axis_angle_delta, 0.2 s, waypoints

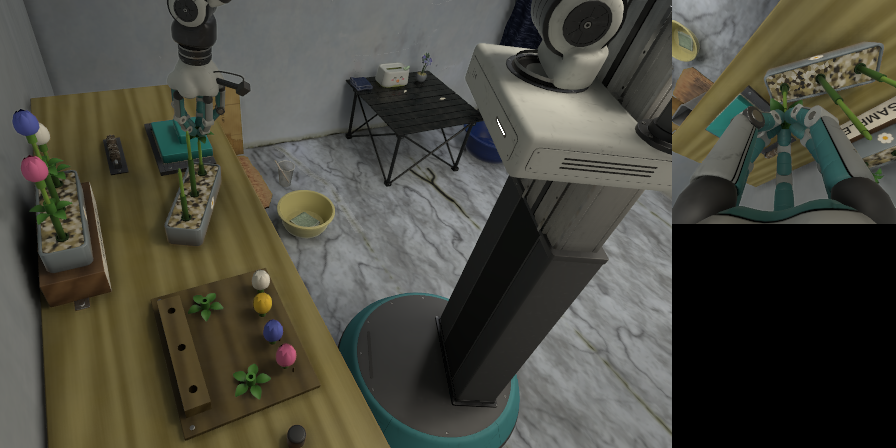R 697 -75 171, 5 -2 -100, 94 34 4, 10, tips 0 -12 147, 13 -4 147, 9 12 147, -7 11 147, -10 -4 147. Camera 480 760 718, -9 -72 -69, -99 1 12

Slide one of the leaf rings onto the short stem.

position: 0.0 0.0 -0.7; rotation: -0.53 -0.67 0.52 0.3; gripper: 0.0; thumb: 0.0 0.9 -0.5; index: -1.3 0.4 -0.8; middle: -0.7 -1.3 -0.8; ring: 0.8 -1.1 -0.8; little: 1.2 0.5 -0.7
